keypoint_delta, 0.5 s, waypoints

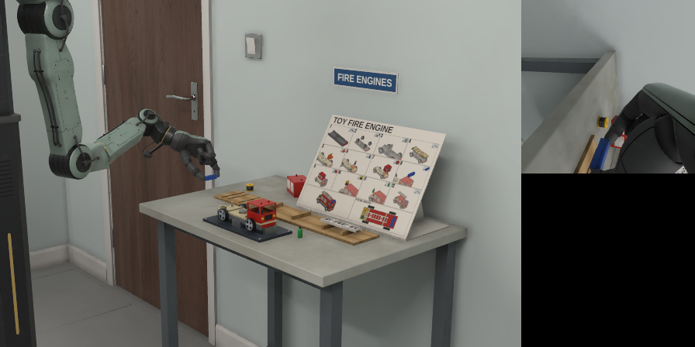R -168 586 2369, 50 64 -58, 76 -1 65, 23, tips 20 27 148, 20 85 150, 8 54 75, -14 51 67. Base. Camera 648, 0 24 97, 100 0 0

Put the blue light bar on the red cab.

R538461405513499511490499491t501512498i501488498m500500500r500501500
